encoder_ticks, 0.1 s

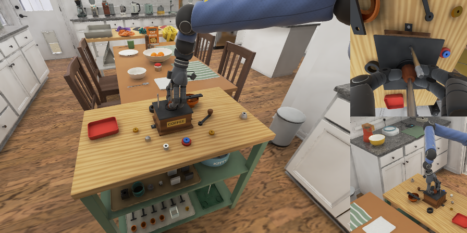R joints 117 25 -112 96 -67 35 -32, 763 -19 108, -16 22 -96, -95 -30 9, 26, tips 0 -25 159, 15 23 160, -15 24 161. Torso joints 497. Base. Head -3 38. Camera 144 -7 525, 79 -3 -62, -4 -100 0
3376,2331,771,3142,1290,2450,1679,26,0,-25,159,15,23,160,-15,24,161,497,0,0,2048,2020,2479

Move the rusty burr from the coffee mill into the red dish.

3378,2331,772,3142,1288,2453,1679,12,0,-5,148,15,7,153,-15,7,152,497,0,0,2048,2021,2479
